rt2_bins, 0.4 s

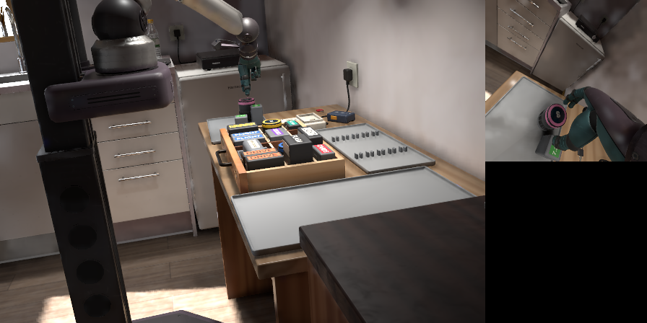R 447 509 886, 0 0 -100, 20 98 0, 66, tips 15 6 124, 24 87 125, 6 88 125, -10 40 66, -21 39 59. Base. Camera 68 -1181 1195, 19 93 -31, 97 -23 -10

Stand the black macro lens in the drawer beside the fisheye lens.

0 128 130 124 127 128 129 80 128 128 128 128 128 128 128 128 128 128 128 128 128 128 128 128 128 128
